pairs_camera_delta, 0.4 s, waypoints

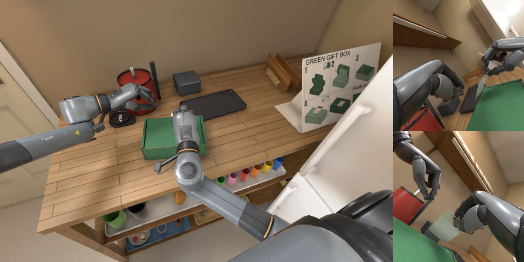R -51 -51 626, -5 -36 93, -5 -93 -37, 0, tips 17 40 123, 24 54 124, 6 51 124, -14 43 57. L -158 -92 646, 63 23 74, -55 81 21, 0, tips 16 -41 123, 24 -52 125, 6 -51 124, -13 -41 61. Base. Head -24 48. Camera 597, 0 -67 -74

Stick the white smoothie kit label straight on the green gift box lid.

R: position x=-8 y=+7 z=-7 rotation rx=+0.3 ry=+0.0 rz=+0.3 thumb thumb_x=+2 thumb_y=+10 thumb_z=-3 index index_x=+0 index_y=-6 index_z=-2 middle middle_x=+0 middle_y=-6 middle_z=-3 ring ring_x=+0 ring_y=+0 ring_z=+0 | L: position x=+0 y=+0 z=+0 grip=+1 thumb thumb_x=+1 thumb_y=-3 thumb_z=-1 index index_x=+0 index_y=+2 index_z=+0 middle middle_x=+0 middle_y=+0 middle_z=-1 ring ring_x=+0 ring_y=+0 ring_z=+0 | base forward=+0 left=+0 turn_left=-0.1 | head pan=+0.1 tilt=+0.0
